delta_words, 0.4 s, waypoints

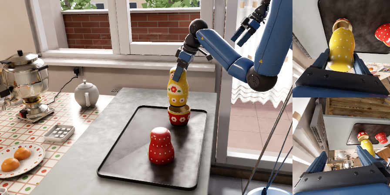R 440 347 1369, -61 79 0, 1 0 -100, 94. L 123 428 1137, -33 93 16, -42 0 -91, 71. Base. Camera 676, -2 42 91, 100 5 0

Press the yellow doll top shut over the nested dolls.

R right 0 L right 4 down 8 away 3 tipaway 0 close 10 B500500500
